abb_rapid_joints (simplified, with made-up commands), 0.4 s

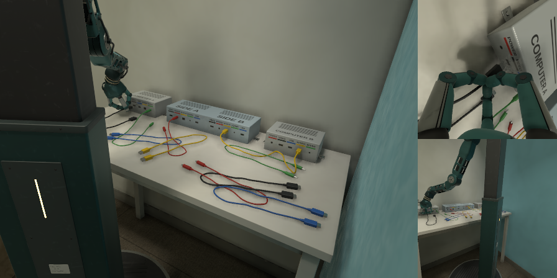R joints 0 19 55 29 -57 72, 553 7 34, 35 -27 -90, -8 -96 26, 1, tips 0 -10 137, 5 3 134, -9 5 137. Torso joints 840. Base. Camera -635 -320 454, 90 -5 -43, -3 -100 5
MoveAbsJ [-0.3,19.2,55.1,29.1,-57.4,72.5], v10, fine, tool0;
g_MoveTo 0.8;
Set_thumb [0.0,-10.0,136.8];
Set_index [4.8,2.8,133.5];
Set_middle [-9.1,5.2,136.6];
Set_torso [840.5];
Set_base [0.0,0.0,0.0];

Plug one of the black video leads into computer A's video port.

MoveAbsJ [-0.9,19.0,54.4,27.7,-52.8,72.9], v30, fine, tool0;
g_MoveTo 0.0;
Set_thumb [0.0,0.6,128.8];
Set_index [-4.2,-2.2,126.1];
Set_middle [4.8,-2.7,125.8];
Set_base [-0.1,0.0,0.0];
